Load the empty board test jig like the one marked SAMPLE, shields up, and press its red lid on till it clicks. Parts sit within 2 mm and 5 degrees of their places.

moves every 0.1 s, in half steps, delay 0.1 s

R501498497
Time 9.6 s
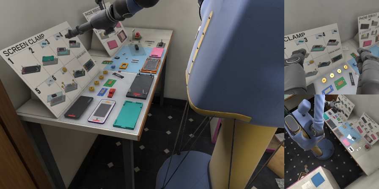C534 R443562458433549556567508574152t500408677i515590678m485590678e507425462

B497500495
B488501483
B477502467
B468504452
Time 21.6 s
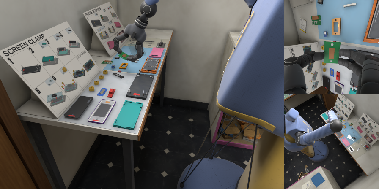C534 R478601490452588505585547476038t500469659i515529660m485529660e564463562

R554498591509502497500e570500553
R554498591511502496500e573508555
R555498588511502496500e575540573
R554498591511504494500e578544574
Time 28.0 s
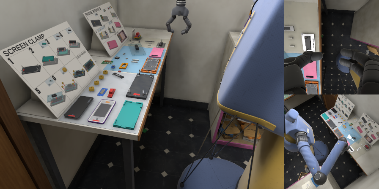C534 R562601588500600500597500477048t500464658i515534660m485534660e666500606

R562524471519490510500e573552497
R573536467523486511500e583558494
R561562469523482511500e568562495
R542588476520480508500
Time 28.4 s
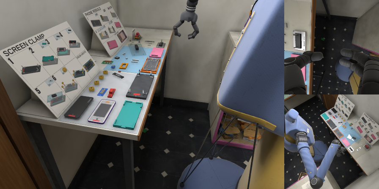C534 R575608583492599514599510486048t500464658i515534660m485534660e679508606

R521602486516480503500
R508608493513480500500
R501608497510480498500e484532510
R501608497511482500500e484530510
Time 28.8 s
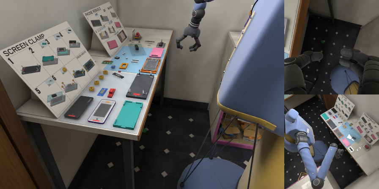C534 R578631581487597523599512503048t500464658i515534660m485534660e681518607

R501606497511482500500e483532511
R502608495511480500500e478534510
R500608494511480500500e472536510
R497608492511480500500e472544510
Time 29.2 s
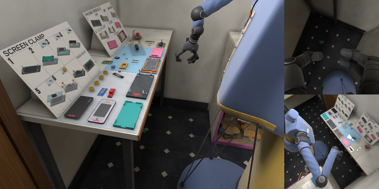C534 R578655581485595528598511518048t500464658i515534660m485534660e673522610

R496604489509480501500e470548511
R495604487509480501500e463546509
R493602481509478501500
R489596476509478501500
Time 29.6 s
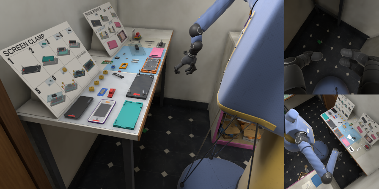C534 R577677579481593532594508532048t500464658i515534660m485534660e660530613

R487598469509476501500
R483600464509476501500
R479600461509474501500e441572500
R477598455507474502500
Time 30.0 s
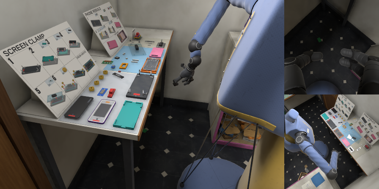C534 R574699572477591535588504548048t500464658i515534660m485534660e645543614

R475594449507474502500
R474594446509474501500
R471592444509472501500e431586480
R471592444509472501500e440592475
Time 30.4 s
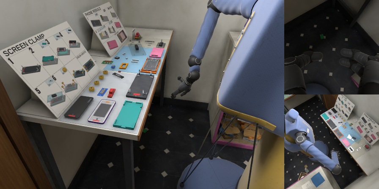C534 R569720562471588536577499564048t500464658i515534660m485534660e628559612

R472590446509474501500e447594470
R471586449507476502500e465596468
R474572456507478502500e485586471
R481556466505484502500e496570476
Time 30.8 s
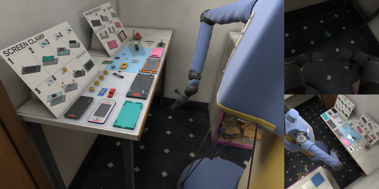C534 R563739552465586536565494576048t500464658i515534660m485534660e617580606

R488532479503490503500e496540484
Re497516492
hold
hold
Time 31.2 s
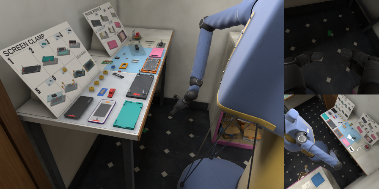C534 R562745548462585536560493580048t500464658i515534660m485534660e617589602

hold
R497498499
hold
R499500498
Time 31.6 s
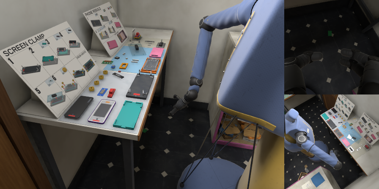C534 R561745548462585536560493580048t500464658i515534660m485534660e616589602

R499506498e500510500
R501516497e500520500
R502526499e503530501
R500534500e503536501
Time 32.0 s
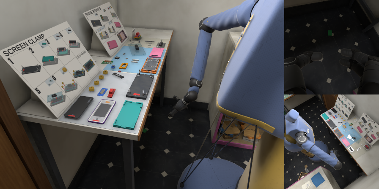C534 R561748548462585536560493580048t500464658i515534660m485534660e616592602

R500540500e502544499
R499548498e499548496
R501546497e497546497
R499542498e497544499
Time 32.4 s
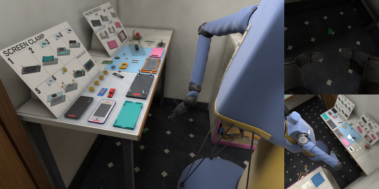C534 R561758548462585536560493580048t500464658i515534660m485534660e616600602

R500540500e503544501
R500542500e502546499
R502540499e502542499
R500536500e500538500
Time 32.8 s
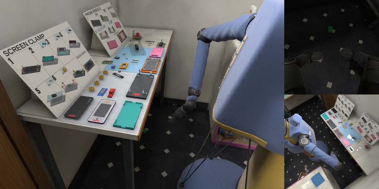C534 R561767548462585536560493580048t500464658i515534660m485534660e616610602

R500534500e503538501
R500538500e503542501
R502542499e502544499
R500536500e500540500
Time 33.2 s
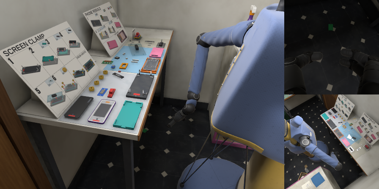C534 R561776548462585536560493580048t500464658i515534660m485534660e616619602

R499536498e500540500
R500536500e502542499
R502538499e502542499
R502536499e503540501
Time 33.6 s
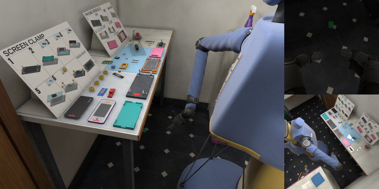C534 R561784548462585536560493580048t500464658i515534660m485534660e616627602

R499538498e500542500
R500538500e500542500
R500538500e502542499
R500538500e502542499
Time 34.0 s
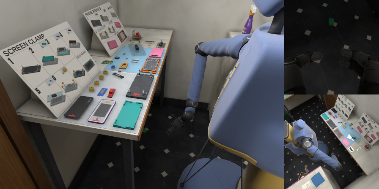C534 R561793548462585536560493580048t500464658i515534660m485534660e616636602

R499536498e500542500
R499540498e500544500
R500540500e502544499
R502538499e502542499
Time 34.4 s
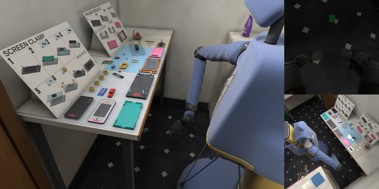C534 R561802548462585536560493580048t500464658i515534660m485534660e616645602

R500536500e500540500
R500534500e501540502
R500528500e506536504
R502518499e505526502
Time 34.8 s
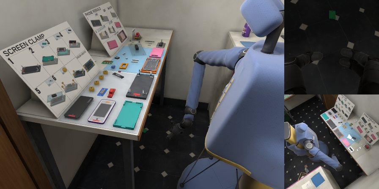C534 R561810548462585536560493580048t500464658i515534660m485534660e616653602

R499508498e502516499
hold
hold
hold
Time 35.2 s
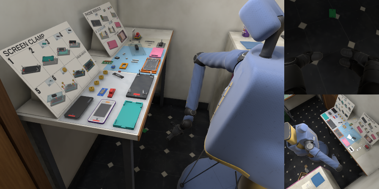C534 R561812548462585536560493580048t500464658i515534660m485534660e616657603

hold
R483500512497500497500e531504504
R465502526494498494500e553506506
R445504543491498488500e539498507
R432506554488498485500e501490504
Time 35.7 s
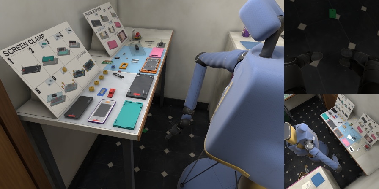C534 R557813550463587534559494580048t500464658i515534660m485534660e622657603

R421504563486500484500e473484501
R419506563486500484500e455484499
R418506561485498482500
R414506563485498482500
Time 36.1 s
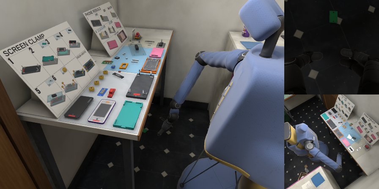C534 R542815562473593525558495581048t500464658i515534660m485534660e618655604

R416504562486498484500
R416506562486498484500
R416506562486498484500
R416508562488498483500
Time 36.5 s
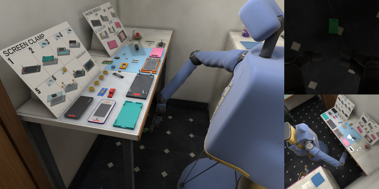C534 R525817576483598515556497583048t500464658i515534660m485534660e606653601

R418508561488498483500
R420512561488498483500
R434526552489500487500
R448540538492500490500
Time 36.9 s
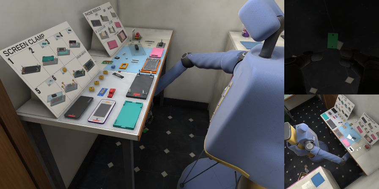C534 R508820589495600504555499584048t500464658i515534660m485534660e587655594

R473544520
R489534506
R500520500
R502506499
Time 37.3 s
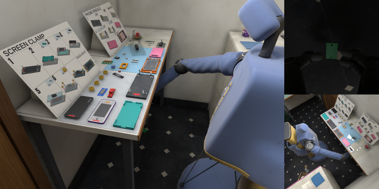C534 R501829594500600499555500584048t500464658i515534660m485534660e576664584

R502502499
hold
hold
R502496499500500500500
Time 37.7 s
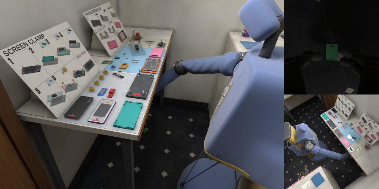C534 R500831594500600500555500584048t500464658i515534660m485534660e576665583

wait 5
R501496502
hold
hold
hold
R500500500
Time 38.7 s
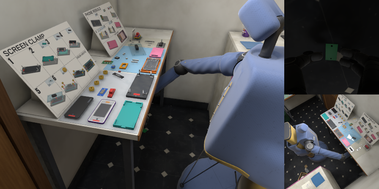C534 R501830594500600500555500584048t500464658i515534660m485534660e576665583

R500504500
R502506499
R500506500
R500508500
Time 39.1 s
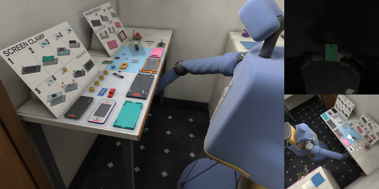C534 R501832594500600500555500584048t500464658i515534660m485534660e576666583

R500508500
R501506502502498499500
R501506502
R500506500
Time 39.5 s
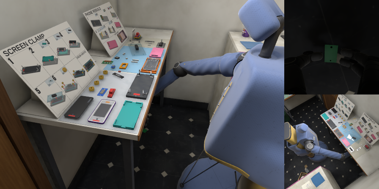C534 R501834594500600500554500584048t500464658i515534660m485534660e575667581

R502508499
R500508500
R501508502
R500506500
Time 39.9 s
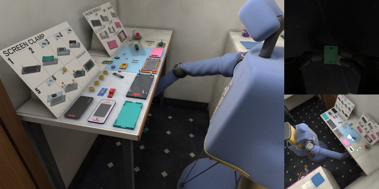C534 R501837595500600500554499584048t500464658i515534660m485534660e574669579

R502506499
R502506499
R500506500
R500506500
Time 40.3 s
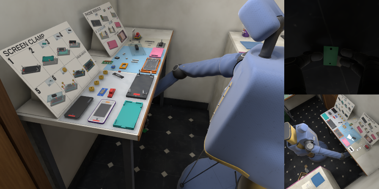C534 R501839594500600500554499584048t500464658i515534660m485534660e573671578

R500506500
R500506500
R500506500
R502508499
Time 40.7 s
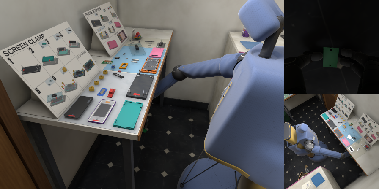C534 R501841595500600501554499584048t500464658i515534660m485534660e572673576

R502508499
R501506497
R499496498
Rt500501501
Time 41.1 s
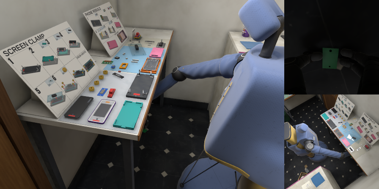C534 R501842595500600501554499584047t500464658i515534659m485534659e572674575

Rm500500501
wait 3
R501496497t500504500i500495500m500495500
R501494497
Ri500495500m500495500
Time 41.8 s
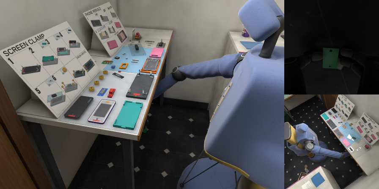C534 R501842595500600501554499584046t500466659i515533660m485534660e572674575

Rt500505500i500495500m500495500
Rt500505500i500495500m500495500
Rt500499500i500500501m500495500
Rt500500499i500499500m500499500
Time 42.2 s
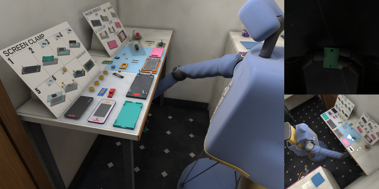C534 R501841594500600501554499584035t500470659i515528660m485528660e572673576

Rt500502498i500498499m500499499
hold
Rt500504499i500497499m500498499
R500494500
R500482500
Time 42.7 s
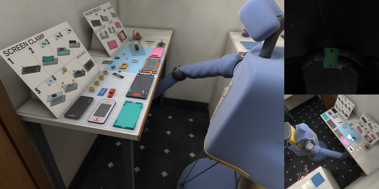C534 R501841594500600501554499584035t500470658i515528660m485527660e572673576

R502468499
R508448497503500503500
R516436492507500508500
R534446481514502514500
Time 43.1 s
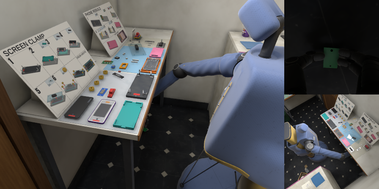C534 R501836594499600502554499584035t500470659i515528660m485527660e575668581

R549466470518502521500
R557480463520502525500
R557482463520502527500
R557484463522500526500
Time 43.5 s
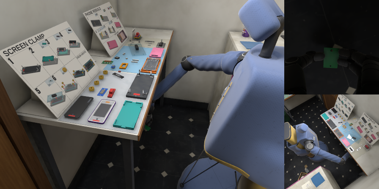C534 R510827589486598514555496583035t500470659i515528660m485527660e592660594

R557484463522500526500
R555486465520502527500
R552488468520502525500
R540490475516500520500
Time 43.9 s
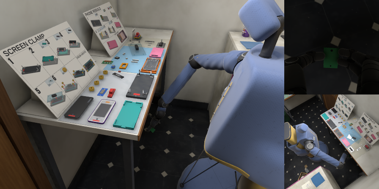C534 R521824582469590529557493582035t500470659i515527660m485527660e608659599

R527492482512500515500
R516496490
hold
R502498499501500502500
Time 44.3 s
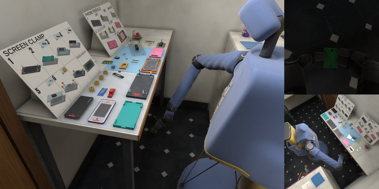C534 R527822578460584537558492581034t500470659i515527660m485527660e613661600

hold
hold
hold
hold
B500503499
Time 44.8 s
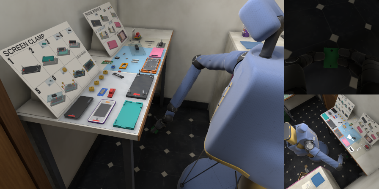C534 R528822578460584537558492581034t500470659i515527660m485527660e614661600

B499512494
B497524487
B495537480
B495547475
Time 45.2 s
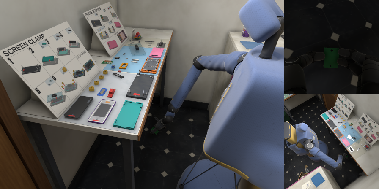C534 R529823575460584538560492580034t500470659i515527660m485527660e615661596

R500496500 B494556471
B494561468
B494563466
B494563467
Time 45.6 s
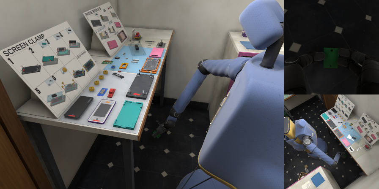C534 R532822562464584541566492575034t500470659i515527660m485527660e621661576

B493560469
B494553472
B495543477
B496531483
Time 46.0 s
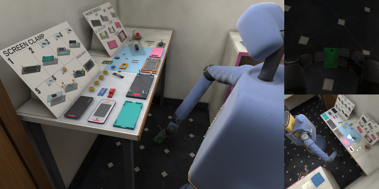C534 R536822547468584544573492568034t500470659i515527660m485527660e625661553

B498519490
hold
hold
hold
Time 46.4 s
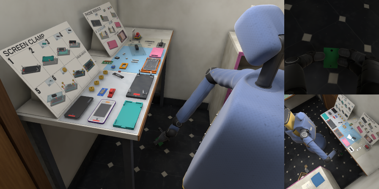C534 R537822542469584545575492566034t500470659i515527660m485527660e626661544

hold
hold
R500494500
R500488500e499494498
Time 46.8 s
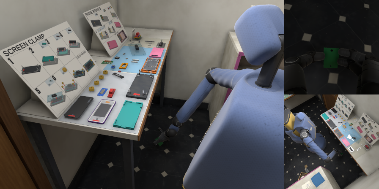C534 R537822542469584545575492566034t500470659i515527660m485527660e626661545

R500480500e497486499
R500474500e497478499
R500468500e497474499
R500460500e499466498
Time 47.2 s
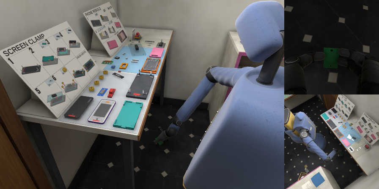C534 R537819542469584545575492566034t500470659i515527660m485527660e626658545

R499454498e499460498
R500448500e500456500
R500444500e503454501
R502448499e503456501
